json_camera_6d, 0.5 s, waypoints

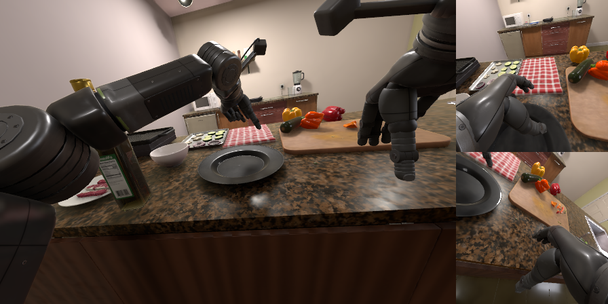R 232 -1 230, 16 92 35, 38 -39 84, 96, tips 15 -12 123, 21 106 124, 4 106 125, -13 107 122, -28 104 102. L 74 -100 491, 57 63 52, 29 44 -85, 81, tips 15 1 124, 24 -95 126, 6 -95 125, -10 -40 66, -21 -39 60. Head 24 -1. Camera 1133, -16 -92 -36
{"right": {"position": [0.232, -0.001, 0.230], "rotation": [-0.911, 0.003, 0.413, 0.379, -0.389, 0.840], "gripper": 0.096, "thumb": [0.015, -0.012, 0.123], "index": [0.021, 0.106, 0.124], "middle": [0.004, 0.106, 0.125], "ring": [-0.013, 0.107, 0.122], "little": [-0.028, 0.104, 0.102]}, "left": {"position": [0.074, -0.100, 0.491], "rotation": [0.767, -0.639, -0.063, 0.293, 0.436, -0.851], "gripper": 0.081, "thumb": [0.015, 0.001, 0.124], "index": [0.024, -0.095, 0.126], "middle": [0.006, -0.095, 0.125], "ring": [-0.010, -0.040, 0.066], "little": [-0.021, -0.039, 0.060]}, "head": [0.423, -0.011]}

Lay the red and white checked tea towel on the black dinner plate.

{"right": {"position": [0.232, -0.001, 0.229], "rotation": [-0.911, 0.003, 0.412, 0.379, -0.388, 0.840], "gripper": 0.096, "thumb": [0.015, -0.012, 0.123], "index": [0.021, 0.106, 0.124], "middle": [0.004, 0.106, 0.125], "ring": [-0.013, 0.107, 0.122], "little": [-0.028, 0.104, 0.102]}, "left": {"position": [0.081, -0.069, 0.624], "rotation": [0.661, -0.750, -0.004, 0.431, 0.383, -0.817], "gripper": 0.081, "thumb": [0.015, 0.001, 0.124], "index": [0.024, -0.095, 0.126], "middle": [0.006, -0.095, 0.125], "ring": [-0.010, -0.040, 0.066], "little": [-0.020, -0.039, 0.060]}, "head": [0.422, -0.010]}
